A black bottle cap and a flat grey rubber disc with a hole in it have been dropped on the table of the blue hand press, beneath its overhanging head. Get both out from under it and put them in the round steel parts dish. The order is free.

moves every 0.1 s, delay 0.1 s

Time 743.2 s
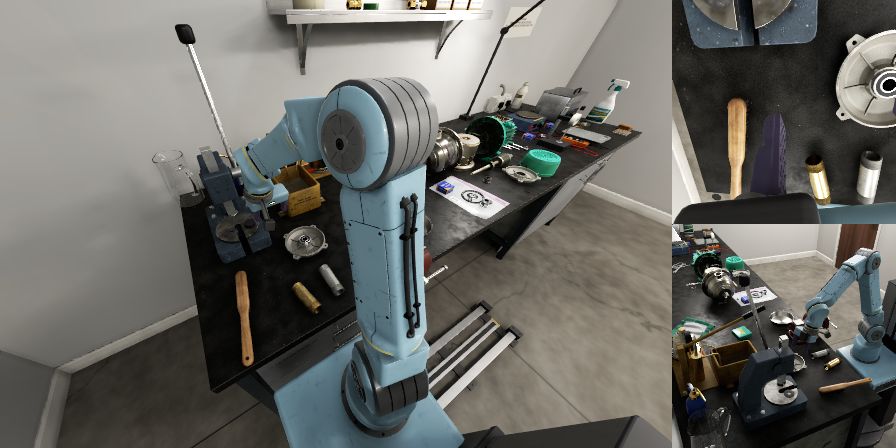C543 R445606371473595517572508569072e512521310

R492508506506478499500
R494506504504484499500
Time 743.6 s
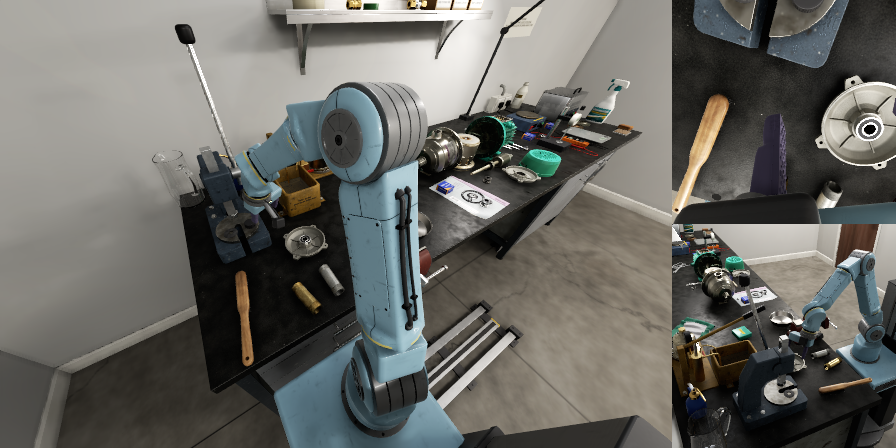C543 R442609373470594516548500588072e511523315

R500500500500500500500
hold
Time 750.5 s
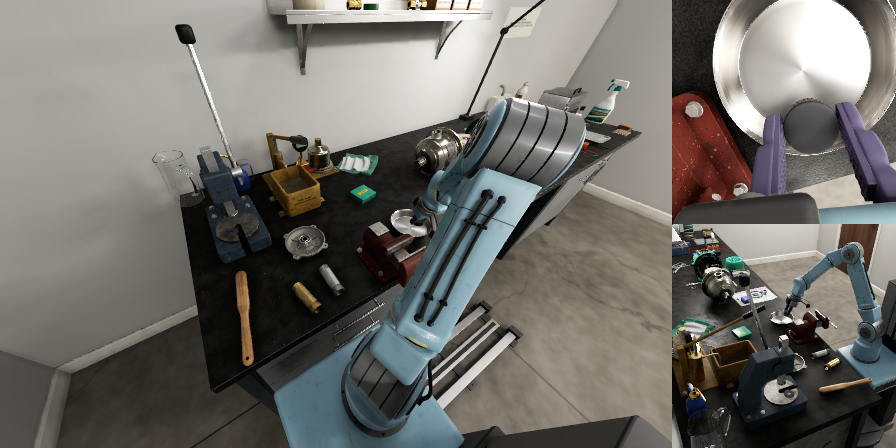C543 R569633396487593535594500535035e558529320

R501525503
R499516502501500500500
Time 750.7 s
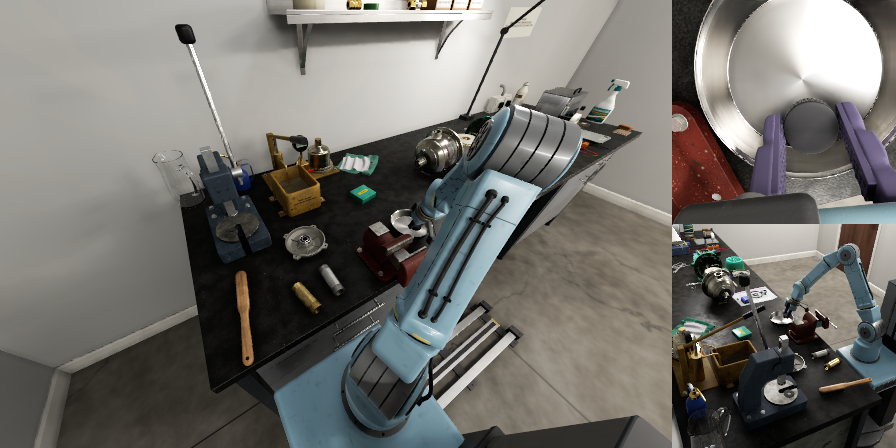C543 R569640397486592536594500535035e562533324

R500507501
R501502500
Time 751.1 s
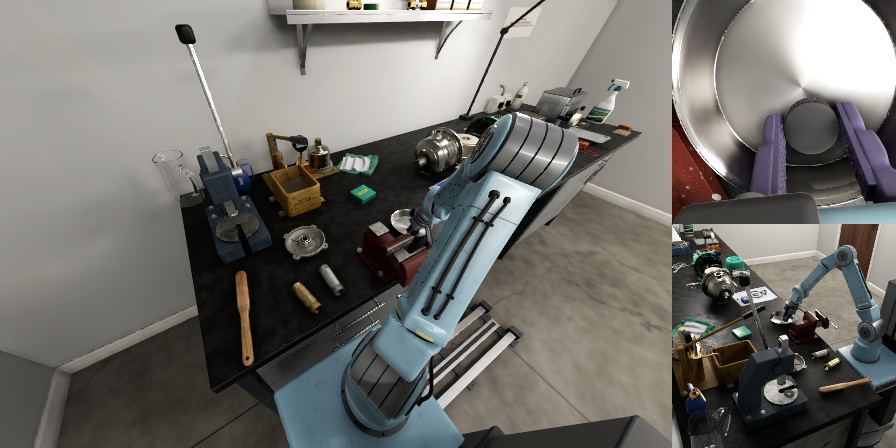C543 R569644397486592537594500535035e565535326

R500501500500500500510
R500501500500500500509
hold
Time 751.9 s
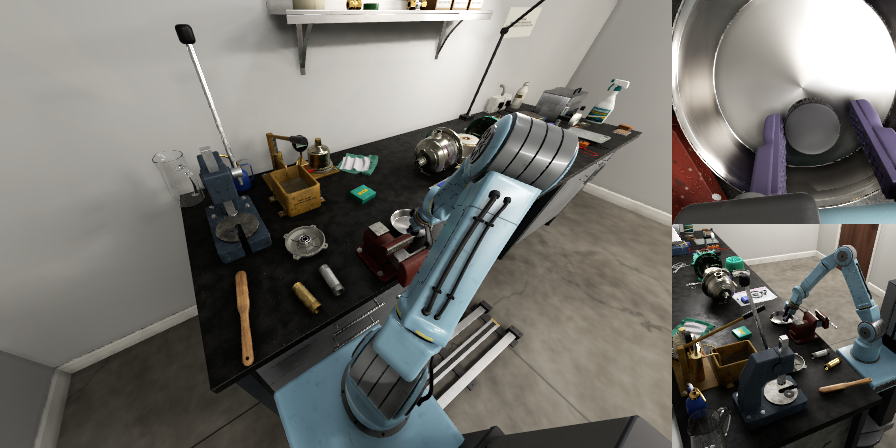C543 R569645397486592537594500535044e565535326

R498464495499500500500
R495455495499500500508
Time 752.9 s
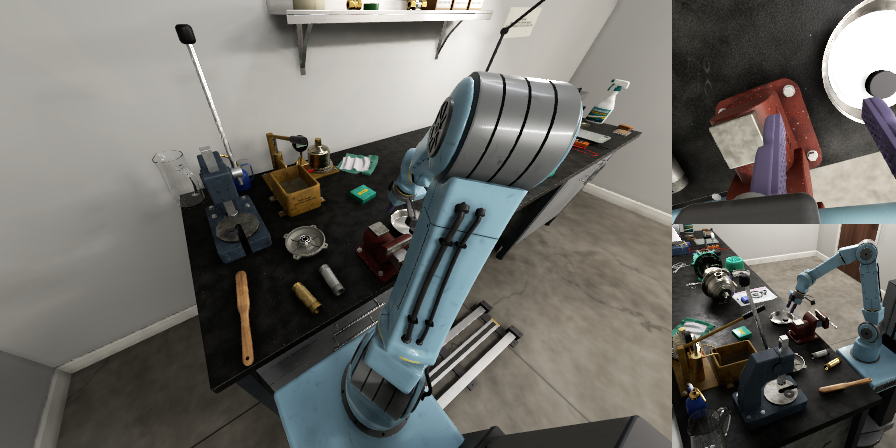C543 R542613389486593533592500540052e538519305

R446500488499497500500
R446500488499497500500
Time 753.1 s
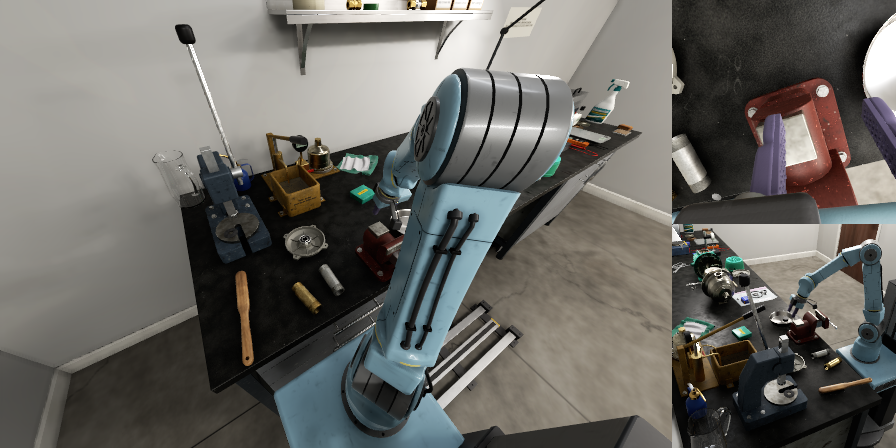C543 R530613387485593533591500541052e534518303

R447500488500497500500
R447499488500497500500
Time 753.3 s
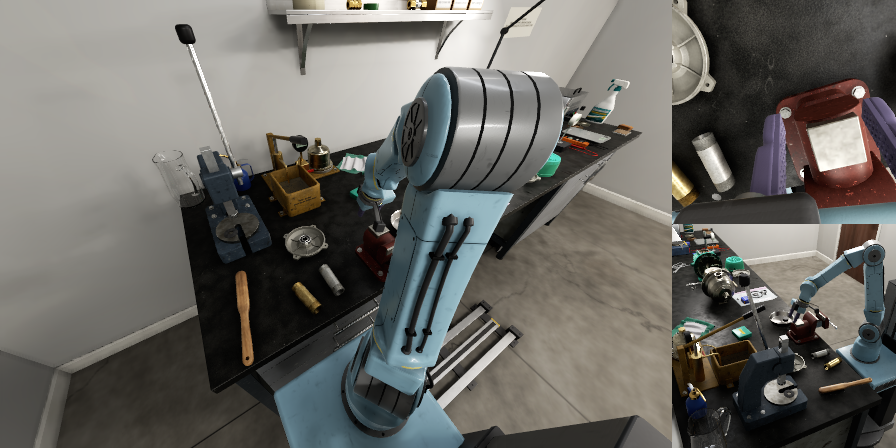C543 R518613384485594532590500543052e530517301

R446499488500497500500
R446500488500497500500
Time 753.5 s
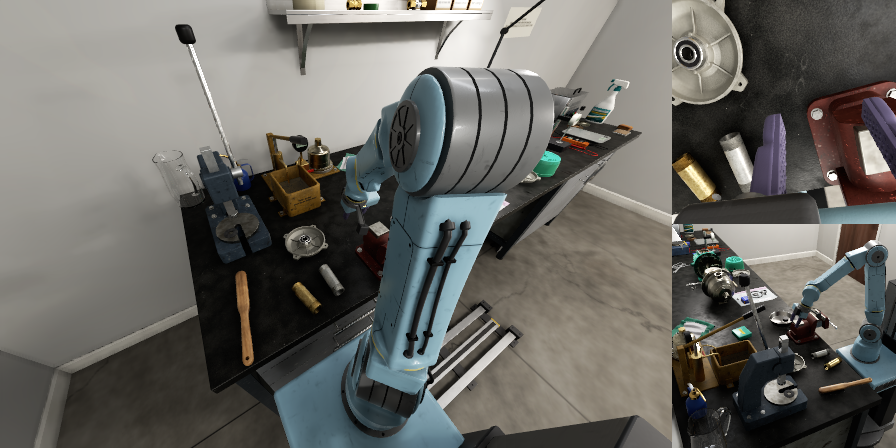C543 R507613381484593532589500545052e527517299

R447500488500497500500
R447500489500497500500
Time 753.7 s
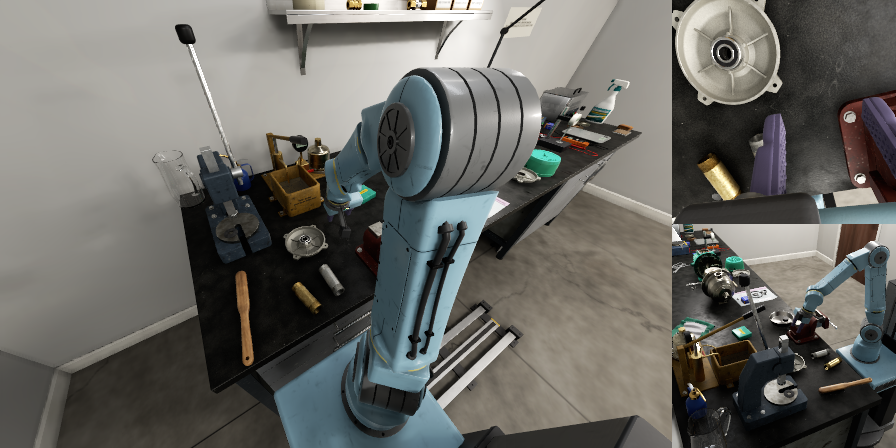C543 R494613378484594531588499548052e524517299

R446499489499497500500
R446499488499497500500
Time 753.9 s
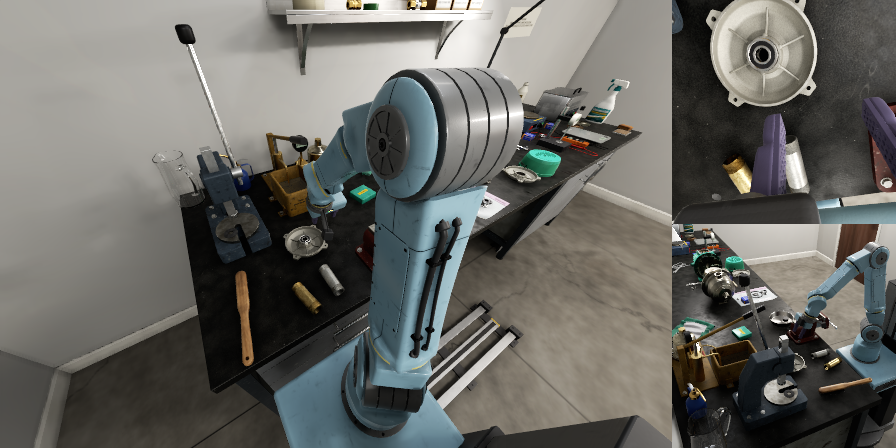C543 R483613376483594531587499550052e522517300

R447500488500497500500
R446500488500497501500
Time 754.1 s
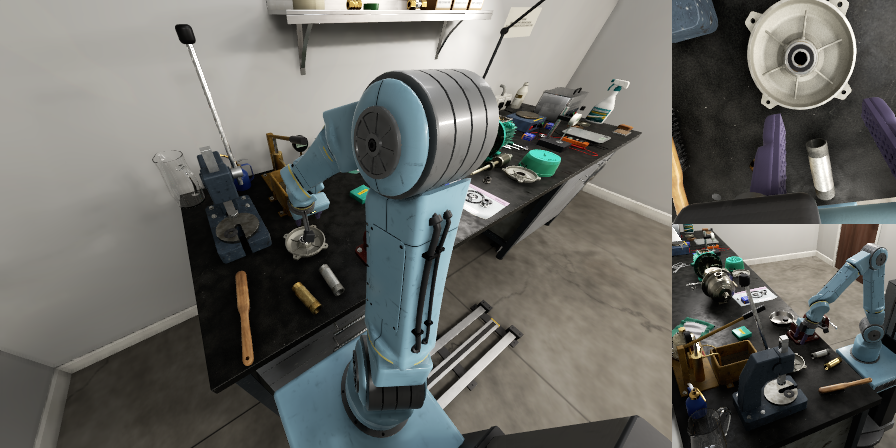C543 R471613373483594530586500552052e519518302

R447499489500497501500
R447499489500497500500
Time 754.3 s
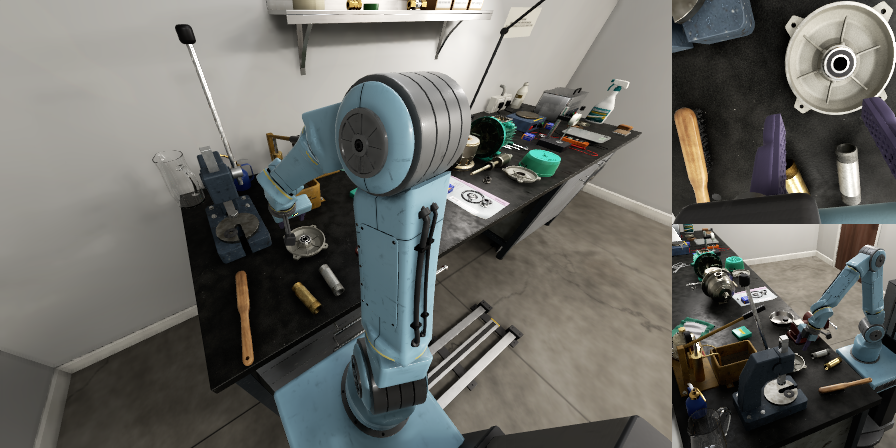C543 R459613370482594529584500554052e515519305

R446500488500497500500
R447500488500497500500e477510517
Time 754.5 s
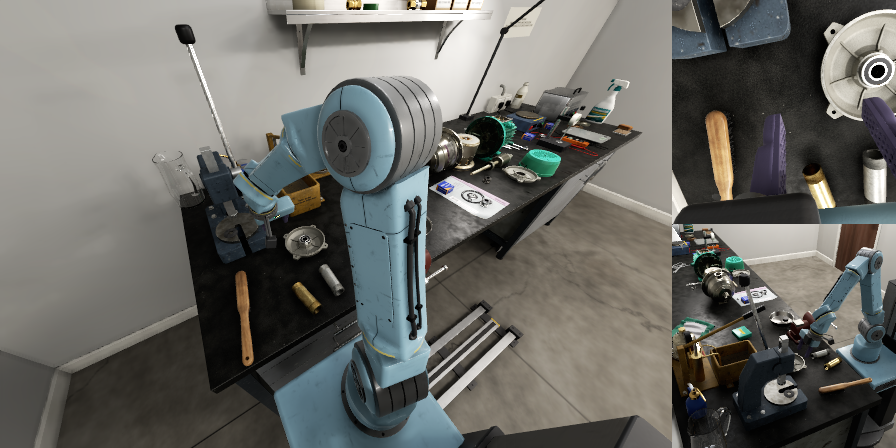C543 R447613368481594529583500556052e510520309

R448499488
R451499490499498500500
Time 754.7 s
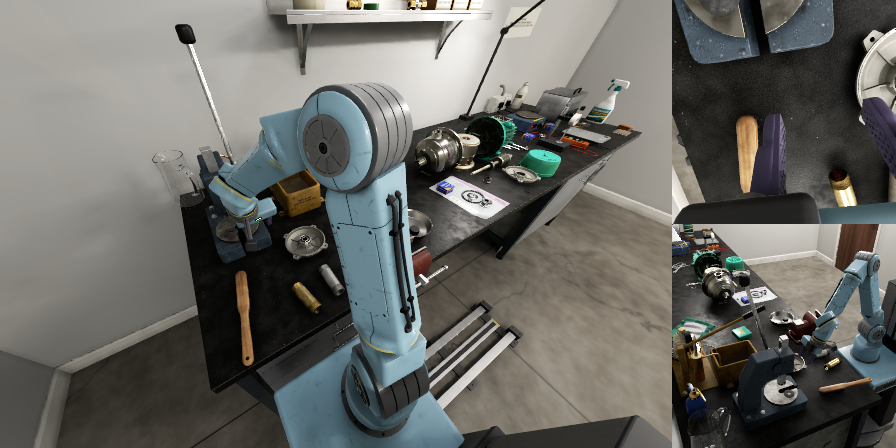C543 R435613365481594529582500557052e505523312

R462500491499497500500
R474500494500498501500
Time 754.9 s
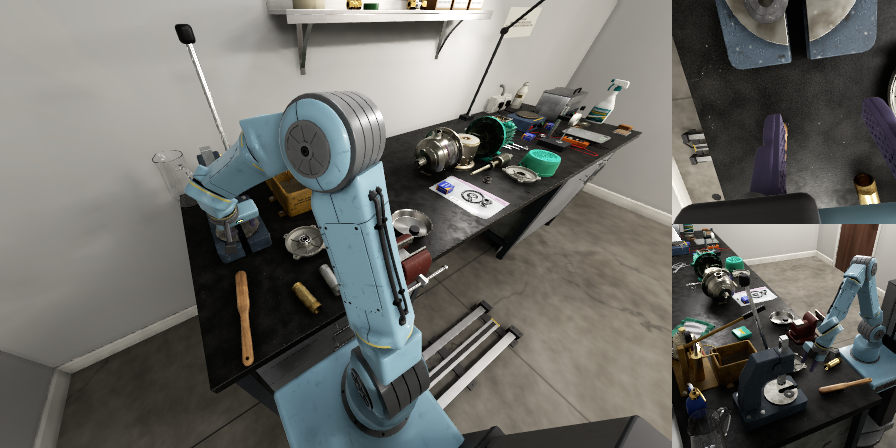C543 R425612363480594528581500558052e499525315

R488499497
hold
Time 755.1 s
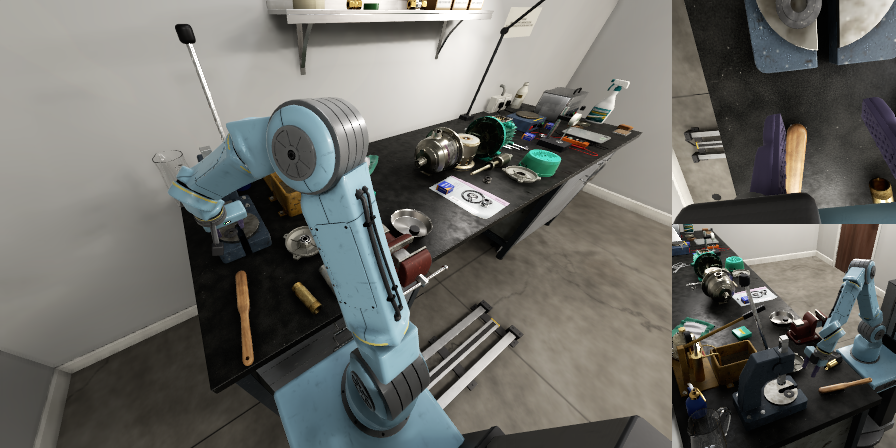C543 R418613361480594527580500560052e496527317

R500500501
hold
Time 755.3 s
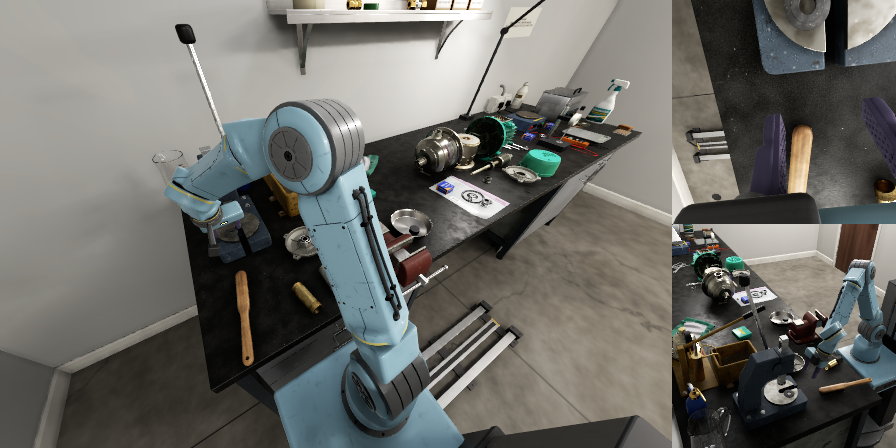C543 R417612361479594527580500560052e495527317

R499501501
R498506506501500501500
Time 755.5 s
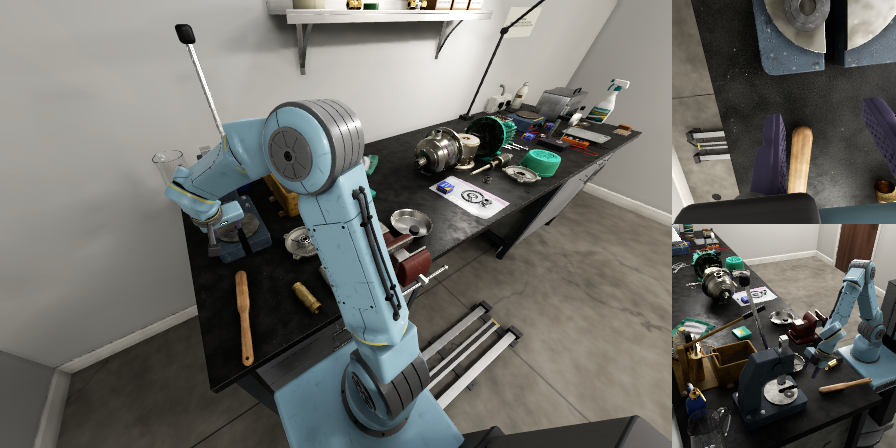C543 R417613361479594527580500560052e495527317

R494513512502500503500
R489522520503500505500
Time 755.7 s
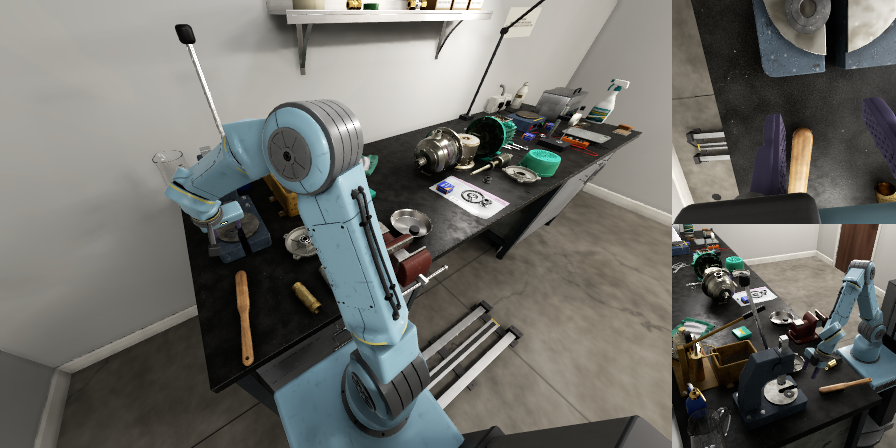C543 R417613362479594528580500560052e494527318

R486528526504500506500
R484530528504500506500
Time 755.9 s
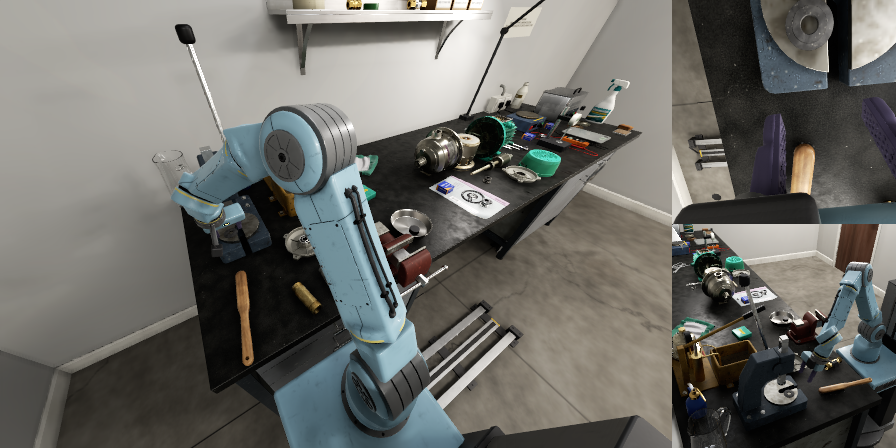C543 R415618366475592530580502560052e492530320

R484527527504500506500
R485521524
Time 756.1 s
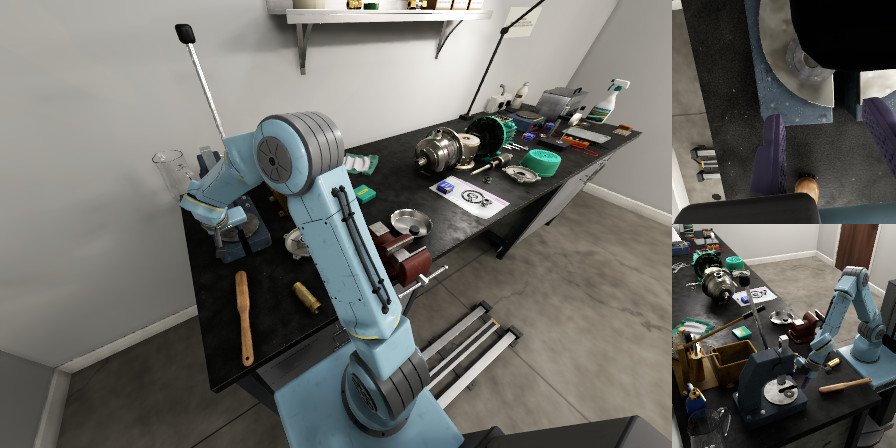C543 R411625372471590532580504560052e488533325

R487515520501500502500
R491512513
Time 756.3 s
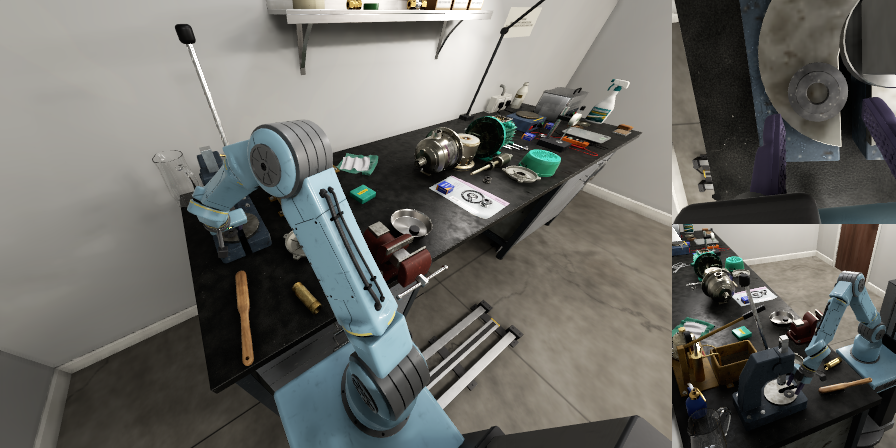C543 R408630377469589534580505560052e484537328

R496510506
R499505501
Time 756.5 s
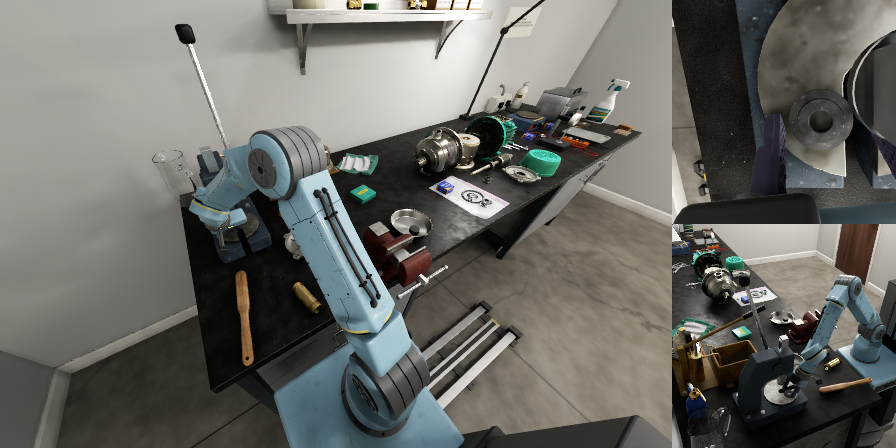C543 R406633380468588534580506560052e482540331

hold
hold
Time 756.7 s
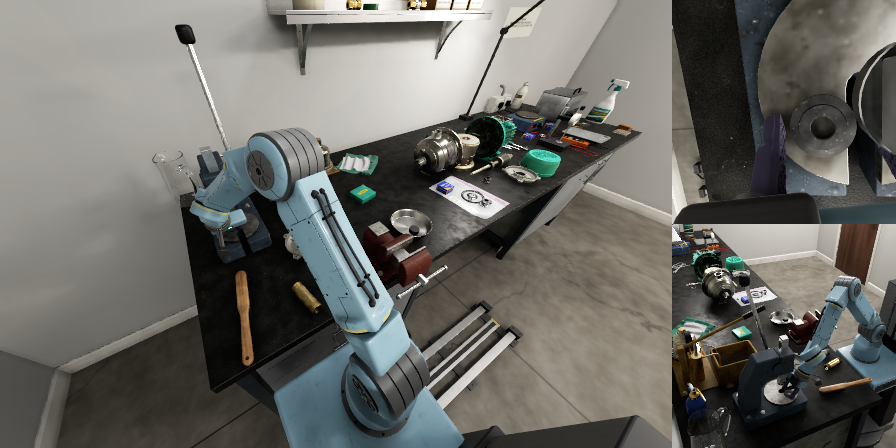C543 R405633381468588535580506560052e481541331

R501503500
R502502500500500500491
R502501500
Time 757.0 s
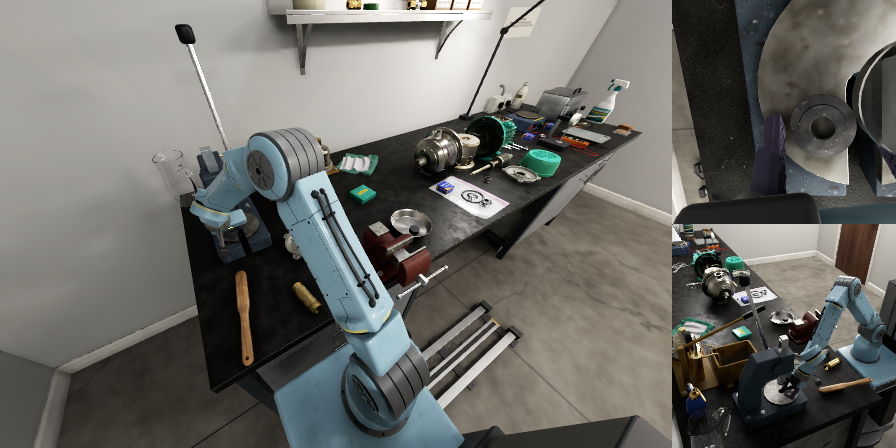C543 R405633381467588535580506560052e481541331

hold
hold
